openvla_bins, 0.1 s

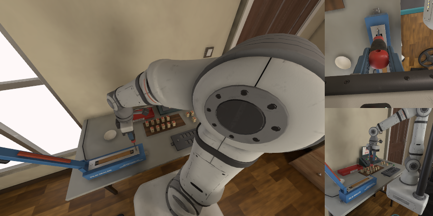R -158 131 545, -1 73 68, 27 66 -70, 31. Base. Camera 724, 0 -74 -67

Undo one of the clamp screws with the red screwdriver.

128 128 128 128 128 128 0 128 128 128
